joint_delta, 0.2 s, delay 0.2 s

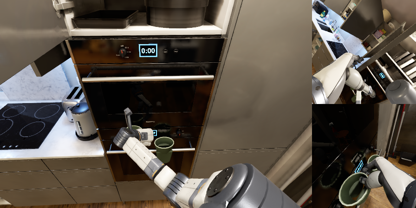R joints 20 13 -2 79 -32 -87 139, 498 -393 1127, 62 -26 -74, -55 -81 -17, 0, tips 16 40 124, 24 52 125, 6 54 125, -10 43 55, -22 42 50. L joints 63 71 24 141 -70 77 -53, 240 118 1677, 21 -97 -11, -98 -21 2, 96, tips 15 12 123, 21 -106 124, 4 -106 125, -13 -107 122, -28 -104 102. Torso joints 901. Camera 99 -64 1707, 54 -59 -60, -74 -68 0

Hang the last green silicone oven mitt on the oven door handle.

R507486495377479593568500t504519492i498492496m499489494r500500500l500500500
